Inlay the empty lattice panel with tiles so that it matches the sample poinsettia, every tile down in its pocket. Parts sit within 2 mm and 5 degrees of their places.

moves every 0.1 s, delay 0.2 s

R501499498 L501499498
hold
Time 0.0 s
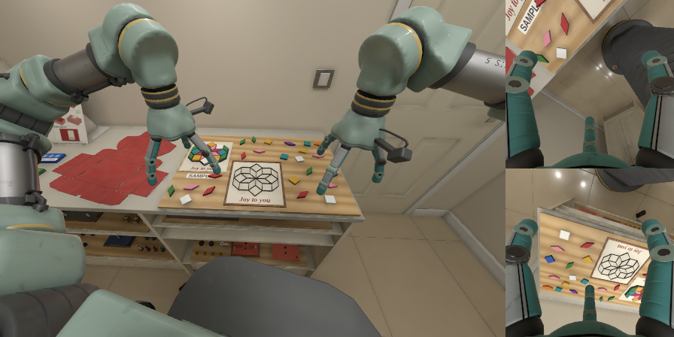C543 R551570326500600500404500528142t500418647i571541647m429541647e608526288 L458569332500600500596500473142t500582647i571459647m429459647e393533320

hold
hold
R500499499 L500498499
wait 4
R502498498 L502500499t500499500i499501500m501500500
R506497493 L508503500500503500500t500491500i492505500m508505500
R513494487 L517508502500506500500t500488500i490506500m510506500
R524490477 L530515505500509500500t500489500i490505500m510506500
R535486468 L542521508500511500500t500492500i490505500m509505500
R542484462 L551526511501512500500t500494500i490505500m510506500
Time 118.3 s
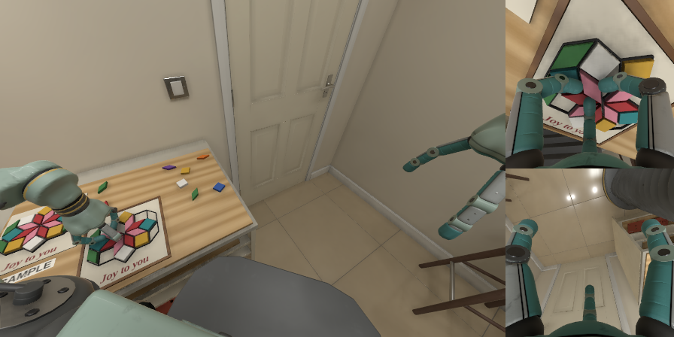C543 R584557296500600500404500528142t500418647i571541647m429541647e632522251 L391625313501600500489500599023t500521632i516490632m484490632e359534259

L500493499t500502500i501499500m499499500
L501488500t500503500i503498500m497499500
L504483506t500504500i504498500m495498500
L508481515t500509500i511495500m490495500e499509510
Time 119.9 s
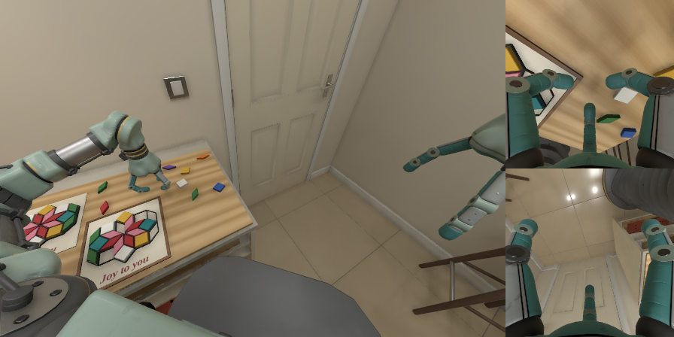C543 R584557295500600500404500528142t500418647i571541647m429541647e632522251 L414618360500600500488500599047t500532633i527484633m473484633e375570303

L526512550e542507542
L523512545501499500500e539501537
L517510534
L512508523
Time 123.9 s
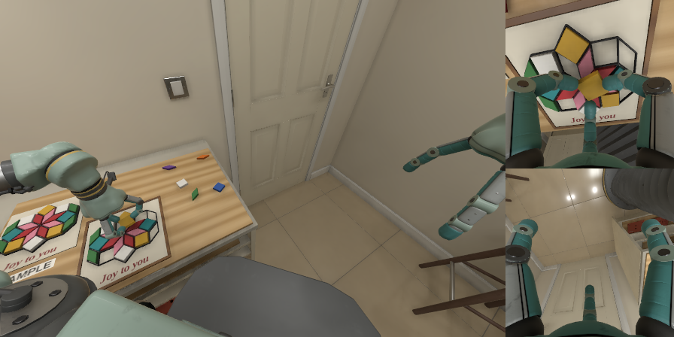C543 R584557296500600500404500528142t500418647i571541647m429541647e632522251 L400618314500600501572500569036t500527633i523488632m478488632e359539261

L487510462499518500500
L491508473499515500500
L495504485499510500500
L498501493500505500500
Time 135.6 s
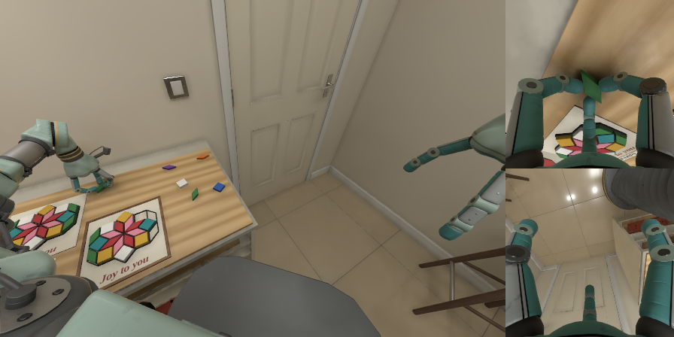C543 R584557295500600500404500528142t500418647i571541647m429541647e633522251 L351625363500600500600500507023t500522633i516491632m484490633e368564294

L543483476500483500500
L552486471500482500500
L557489469500481500500
L559493468500481500500
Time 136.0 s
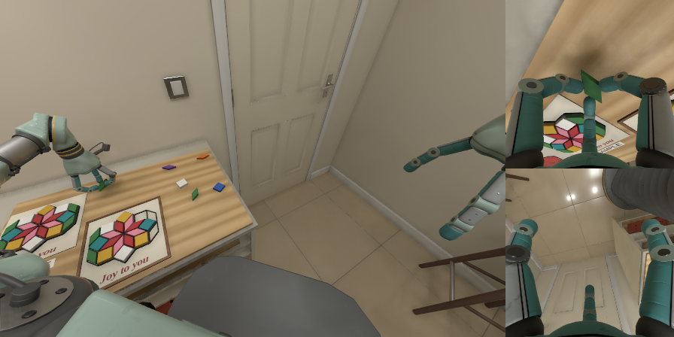C543 R584557295500600500404500528142t500418647i571541647m429541647e633522251 L361619357500600500597500523023t500522633i515491632m484490633e364557285

L559497468500480499500
L559499468500480499500
L558499468500480499500
L558501468500481499500
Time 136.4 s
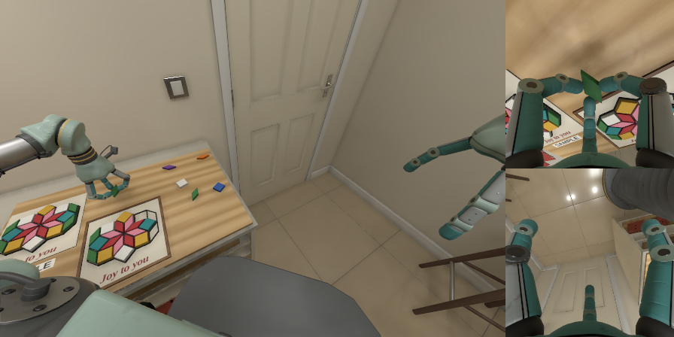C543 R584557296500600500404500528142t500418647i571541647m429541647e632522251 L380617347499600500590501544023t500522633i515491632m484491633e361550279

L557504469500481499500
L553508471500481499500
L547510475499481499500
L535510480499483500500
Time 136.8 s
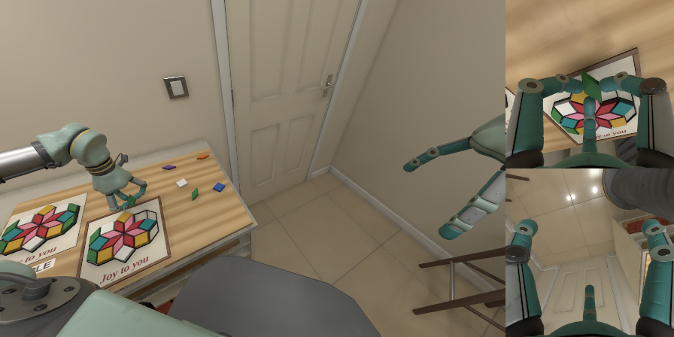C543 R584557296500600500404500528142t500418647i571541647m429541647e632522251 L400619337500600501578500563023t500522633i515491632m484491633e361550279

L525508486499486500500
L514504492500491500500
hold
hold
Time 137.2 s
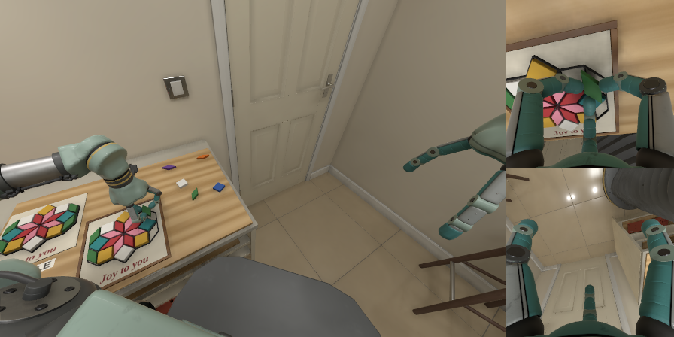C543 R584557296500600500404500528142t500418647i571541647m429541647e632522251 L412622331500600500565501576023t500522633i515491632m484491633e362554282

L500499499
hold
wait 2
L500500500
L499502500
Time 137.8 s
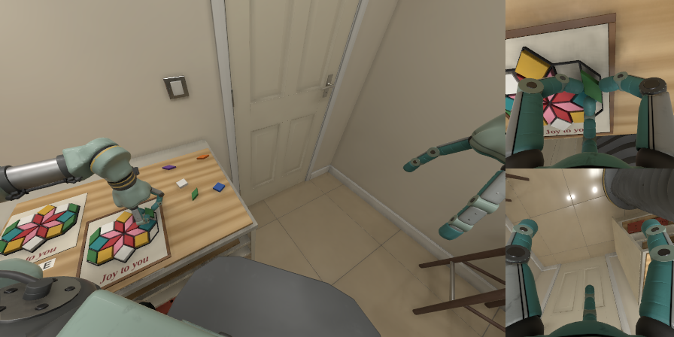C543 R584557296500600500404500528142t500418647i571541647m429541647e632522251 L413623330500600500563500578023t500522633i515491632m484491633e362554282

L499505500
L499507499
L500505499
L501502499500499500500
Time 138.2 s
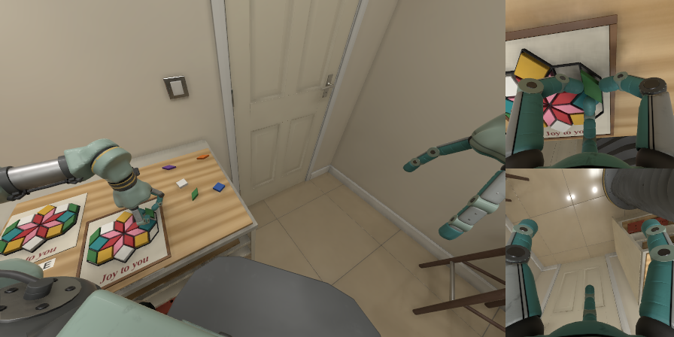C543 R584557296500600500404500528142t500418647i571541647m429541647e632522251 L412624331500600500563500578023t500522633i515491632m484491633e362555282

hold
hold
hold
Lt500498499i500502499m501502499
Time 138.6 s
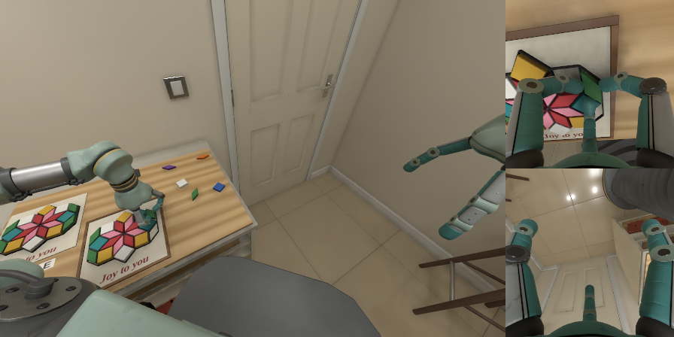C543 R584557296500600500404500528142t500418647i571541647m429541647e632522251 L412625331500600500562500578023t500522633i515491632m484491633e362555283

L500497499t500499500i500501500m500501500
L500493498t500501500i501500500m499500500
L500488500t500502500i502499500m498499500
L503483506500501500500t500504500i503498500m497498500
L508481517501503500500t500507500i507495500m493496500
L514486532500504500500t500508500i510494500m490494500e514526532
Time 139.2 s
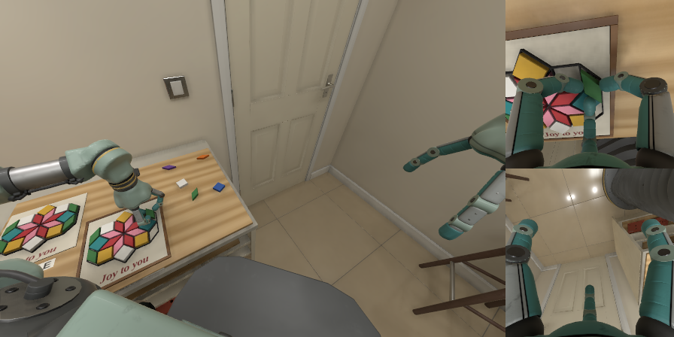C543 R584557296500600500404500528142t500418647i571541647m429541647e632522251 L412623331500600500562500578026t500524633i517490632m483490633e362555283

L520493546500505500500
L524502556500505500500
L526508560500505500500
L524512556500505500500
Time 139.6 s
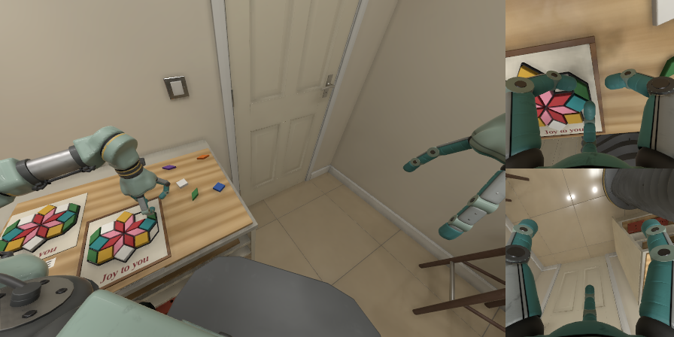C543 R584557296500600500404500528142t500418647i571541647m429541647e632522251 L417619343500600500566500575045t500532633i526485632m474485633e369565295

L521512550501505501500i501500500
L516510537501505501500t500499500
L511507525501504501500
L506504513
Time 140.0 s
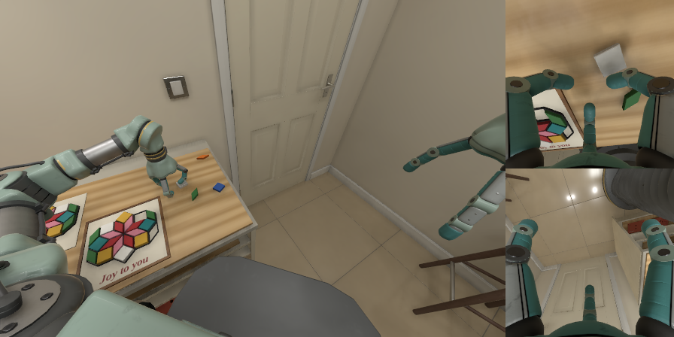C543 R583557295500600500404500528142t500418647i571541647m429541647e632522251 L425623361500600499570501571048t500532633i527484633m473484633e380572309

L503501505501501500500
hold
hold
hold
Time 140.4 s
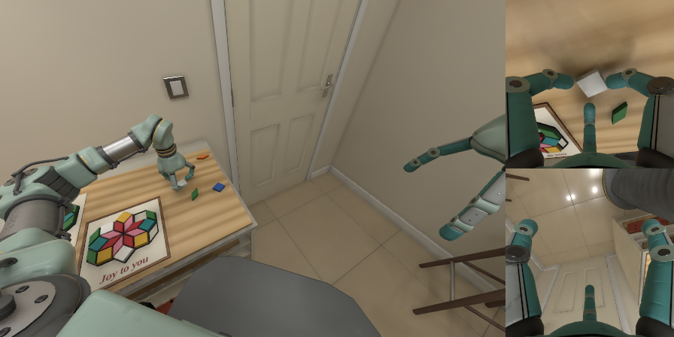C543 R583557295500600500404500528142t500418647i571541647m429541647e632522251 L427625367500600500572500569047t500532633i527484633m473484633e383573312

L499502499t500496500i496502500m504502500
L499505499500501500500
L499505499i496502500m504503500
L500503499t500494500i496502500m504503500
Lt500494500i496502500m504503500
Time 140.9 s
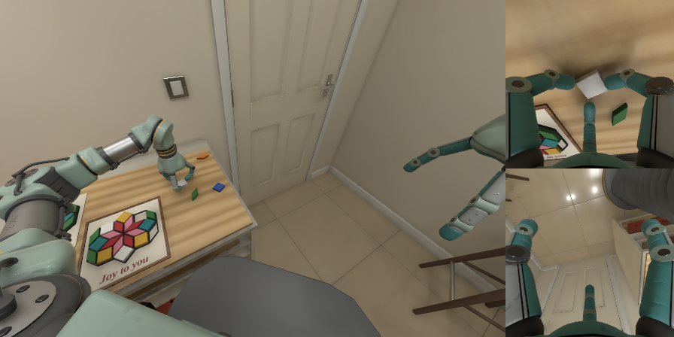C543 R583557295500600500404500528142t500418647i571541647m429541647e632522251 L427626367500600500572500569041t500528633i524486633m476485633e383574312

Lt500500499i496503500m500501500
Lt500500499i498501499m502502499
L500500498t500499498i497502498m504502498
Lt500498499
hold
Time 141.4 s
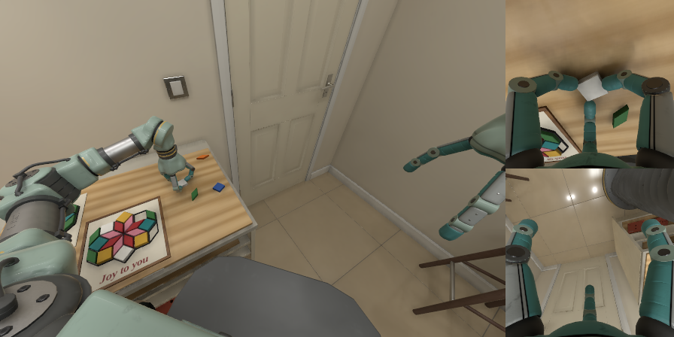C543 R583557295500600500404500528142t500418647i571541647m429541647e632522251 L427627367500600500573500569036t500527632i522488633m477487633e383574312

L500494499
L500488498
L496482493501502500500
L491480485501504500500
L483481472500506500500
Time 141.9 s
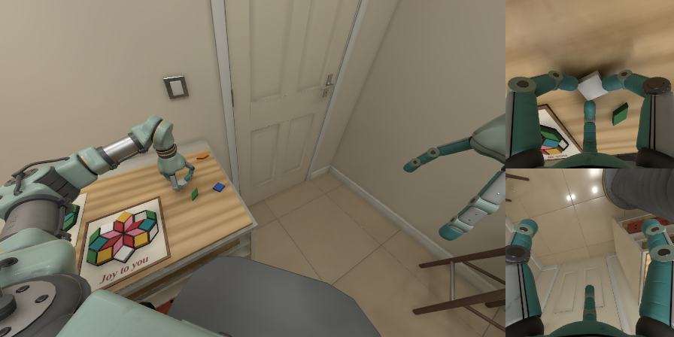C543 R583557295500600500404500528142t500418647i571541647m429541647e632522251 L427624366500600500573500568036t500526633i522487633m478487633e382572312

L476483461500507500500
L471487453500508500500
L469490450500508500500
L469496449499508500500
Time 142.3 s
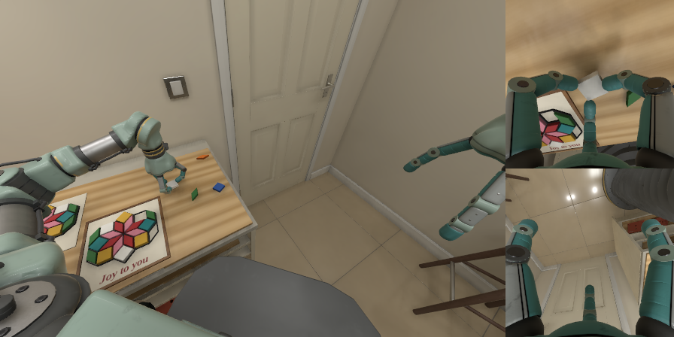C543 R583557295500600500404500528142t500418647i571541647m429541647e632522251 L420619355500600500578500562036t500526633i522487633m478487633e373567302

L470502450499508500500
L472507453499508499500
L475510458500508499500
L481510468500507500500
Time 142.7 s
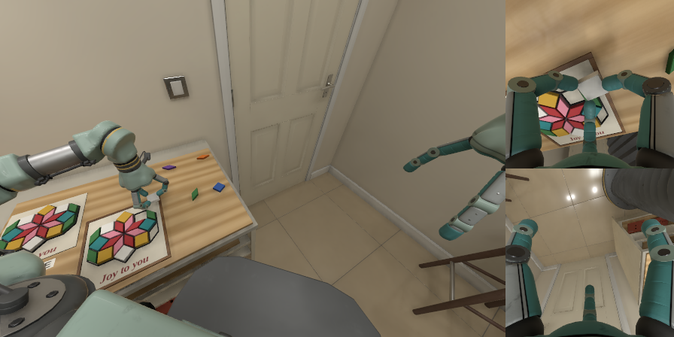C543 R584557296500600500404500528142t500418647i571541647m429541647e632522251 L409619339500600500584500554036t500526633i522487633m478487633e363557285

L487508477500505500500
hold
L497501494
L500499498500501500500
